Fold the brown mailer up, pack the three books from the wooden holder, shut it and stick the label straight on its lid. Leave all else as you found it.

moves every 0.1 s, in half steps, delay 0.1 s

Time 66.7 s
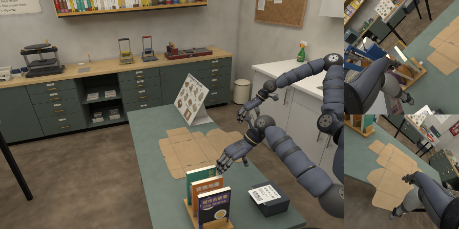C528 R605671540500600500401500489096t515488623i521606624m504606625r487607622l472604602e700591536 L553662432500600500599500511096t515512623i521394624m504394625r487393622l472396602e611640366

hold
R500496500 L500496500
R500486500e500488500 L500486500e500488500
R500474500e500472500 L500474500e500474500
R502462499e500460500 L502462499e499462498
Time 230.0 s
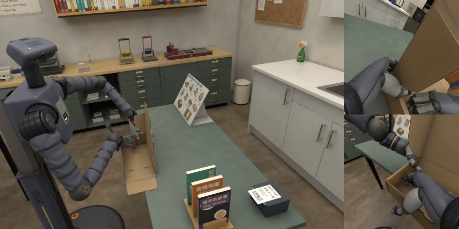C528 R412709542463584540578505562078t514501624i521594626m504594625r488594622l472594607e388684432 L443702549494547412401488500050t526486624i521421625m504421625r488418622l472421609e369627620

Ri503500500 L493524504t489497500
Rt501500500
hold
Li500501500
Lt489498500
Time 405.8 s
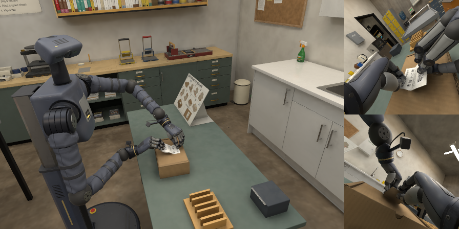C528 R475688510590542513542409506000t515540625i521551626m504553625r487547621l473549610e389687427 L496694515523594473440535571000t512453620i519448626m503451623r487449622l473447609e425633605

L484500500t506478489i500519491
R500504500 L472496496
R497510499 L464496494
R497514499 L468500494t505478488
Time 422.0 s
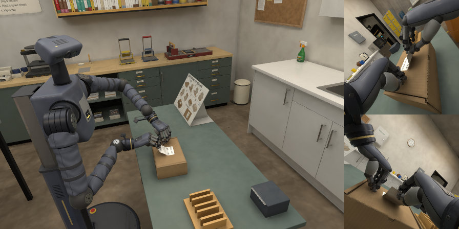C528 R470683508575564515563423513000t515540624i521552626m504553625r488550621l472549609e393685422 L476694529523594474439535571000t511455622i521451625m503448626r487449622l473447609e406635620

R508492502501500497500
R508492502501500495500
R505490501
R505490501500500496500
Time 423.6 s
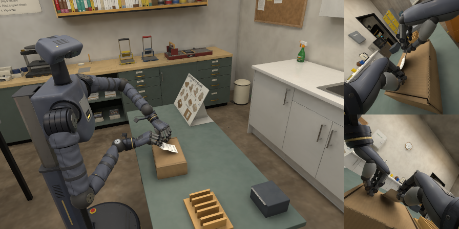C528 R472681509579559516557419512000t515539624i521551625m504553625r488550621l472549609e394685422 L477692529523594474439535571000t512455622i521451625m504448626r487449622l473447609e406634621

R496524500505496481500 L538464512
R496524500505496481500 L545472513
R497524499505496481500 L548476513498500501500
R497518499502498485500 L537480511
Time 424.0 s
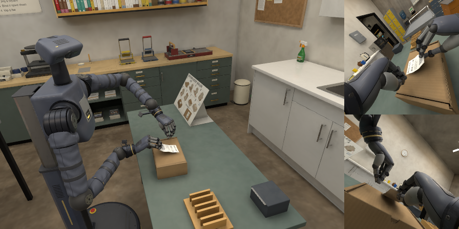C528 R471686508586546520545411510000t515539624i521551625m504552625r488550621l472549609e394684419 L485686532522594474438534571000t512455622i521451625m504448626r487449622l473447609e411625621

L518490503
L503498501t503501501i499501500m500503499
hold
hold
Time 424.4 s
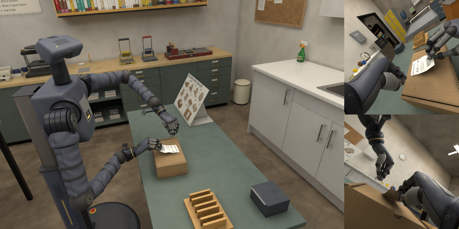C528 R471687508588542521541409510000t515539624i521551625m504552625r488550621l472549609e394684419 L489684533522594474438534571000t512456623i521450626m503448626r487449622l473447609e415620619

Li500502499m501503498
Lt503500500
hold
hold
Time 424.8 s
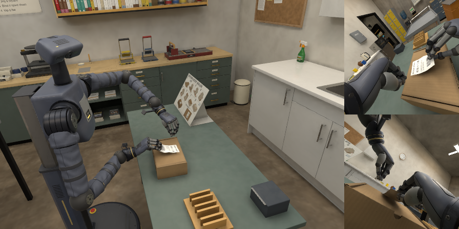C528 R471687508588542521541409510000t515539624i521551625m504552625r488550621l472549609e394684419 L489684533522594474438534571000t512456623i521450625m504448626r487449622l473447609e415620619

hold
R501500502500502500500 L506506475i500501500
R503500505500506500500i500497499m500497498 L511510449
R504500507500506500500 L515514435t502501500
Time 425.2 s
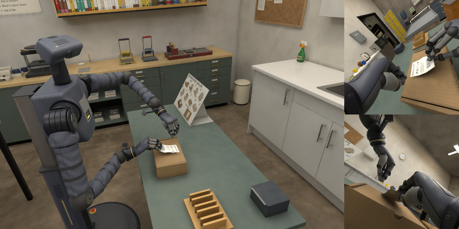C528 R471687509589542520541409509000t515539624i521551625m504552625r488550621l472549609e394684419 L489684529522594474438534571000t512456623i521449626m504448626r487449622l473447609e416621618

R505500504500506500500 L515514440i500501499
R502498503 L512524446
L508532455
R500500500 L503530475
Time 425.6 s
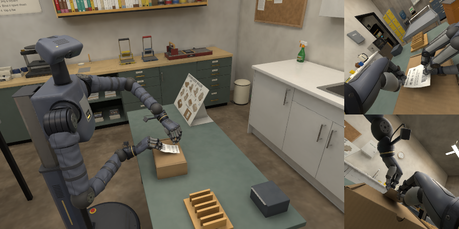C528 R472687510589542517541409508000t515539624i521551625m504552624r488550621l472549609e394685422 L492689517522594474438534571000t512457622i521450625m504448626r487449622l473447609e421630610

L501520490i500501500
L499516498
L498516501
L498516501
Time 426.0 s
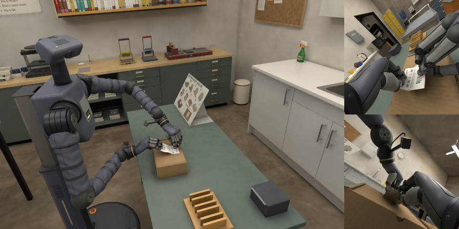C528 R472687510589542517541409508000t515539624i521551625m504552624r488550621l472549609e394685422 L493693515522594474438534571000t513457622i522450625m504448626r487449622l473447609e422635607

L500518500t502499500i500502499
L500518500t502498500i500503499m500503498
Li499503499
R500504500 L493518500i499505498r500504500l500504500
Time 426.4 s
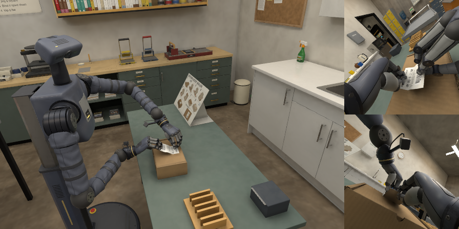C528 R472687510589542517541409508000t515539624i521551625m504552624r488550621l472549609e394685422 L493694515523594473439535571000t513455622i522449625m504448626r487449622l473447609e422636607

R499510498 L487518498t503498500i499506498
R499512498 L482518497i499506498
R499512498 L477518497
R500512500 L476518496i499503499r500496499l500497500
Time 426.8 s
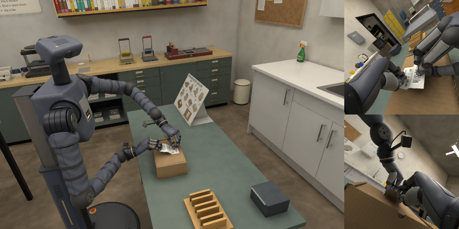C528 R472689510589542517541409508000t515539624i521551625m504552624r488550621l472549609e394685422 L491694514524593473439536571000t512454622i522450625m504447626r487453622l473451609e421638607

R500512500 L476516496
R500508500 L476516496502500503500
L478518495
L475518494i499507498r500504500l500503500
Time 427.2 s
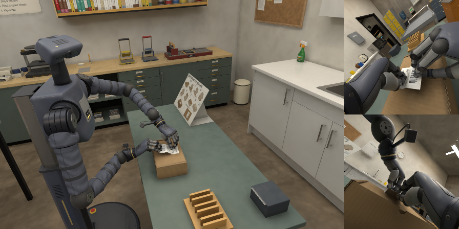C528 R471690510589542517541409508000t515539624i521551625m504552624r488550621l472549609e393685422 L488694514524594474439535571000t512454622i521449626m504447626r487449621l473448609e418640608

L474518492
L477518493l500503500
Rt501507498i499496498m500499500
hold
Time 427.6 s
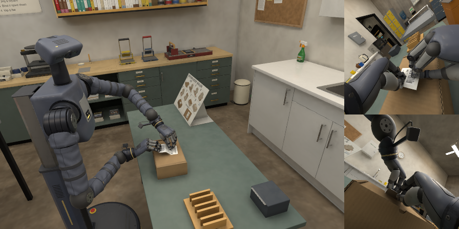C528 R470690510589542517541409508000t515538624i521551625m504551623r488550621l472549609e393685422 L485694514524593474439536570000t511454621i521448626m504447626r487453621l473451609e416642609

hold
L492516498
L495516499
R501502497 L499516498
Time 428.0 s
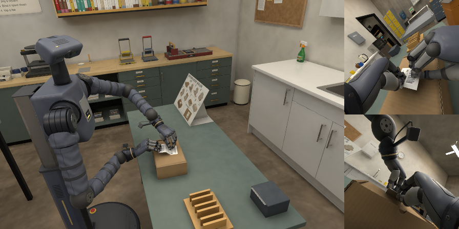C528 R470690510589542517541409508000t515538624i520551625m504551624r488550621l472549609e393685422 L486694513524594474439535570000t512454622i521449626m504447626r487453621l473451609e416642609

R493502497 L502516499
R491502496
R491502496
R492502498
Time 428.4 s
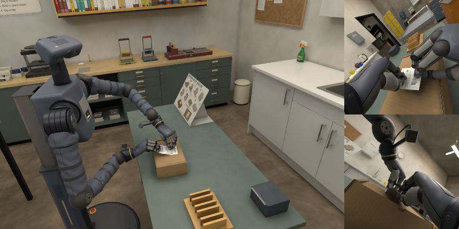C528 R469691509589542517541409508000t516539624i520551625m504551624r488550621l472549609e392685422 L486694513523594474439535571000t512455622i521451625m504448626r487453621l473451609e417641608

hold
Li499503499r500496500l500496500
hold
hold
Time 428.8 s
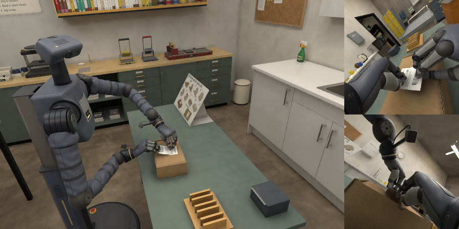C528 R468691509589542517541409508000t516539624i520551625m504551624r488550621l472549609e392685422 L486694513523594474439535571000t512455622i521450625m504448626r487451621l473449609e417641609

L501512502
Rt499507498i500496500 L500510500
R499498498500496500500 L500508500
R500498496500492500500
